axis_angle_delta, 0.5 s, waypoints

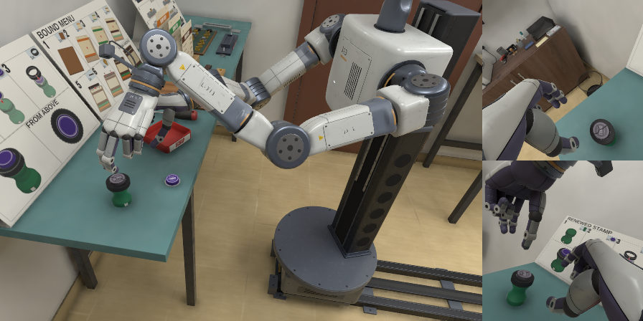R 710 109 128, 55 40 -73, 79 2 61, 37, tips 15 11 124, 15 82 126, 6 43 74, -10 40 66, -21 39 59. L 742 226 165, 13 -2 -99, -50 -86 -5, 59, tips 15 -10 124, 24 -84 125, 6 -84 125, -10 -40 67, -21 -39 60. Base. Camera 649 791 599, -21 -75 -63, -97 22 7

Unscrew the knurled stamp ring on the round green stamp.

right position: 2.6 2.0 -5.2; rotation: 0.62 0.77 -0.15 44.3; gripper: 3.7; thumb: 0.0 0.0 0.0; index: 0.0 0.0 0.0; middle: 0.0 0.0 0.0; ring: -0.1 0.0 0.0; little: 0.0 0.0 0.0
left position: 1.0 -3.3 -3.7; rotation: 0.22 0.97 -0.14 7.6; gripper: 5.9; thumb: 0.0 0.0 0.0; index: 0.0 0.0 0.0; middle: 0.1 0.0 0.0; ring: 0.0 0.0 0.0; little: 0.0 0.0 0.0
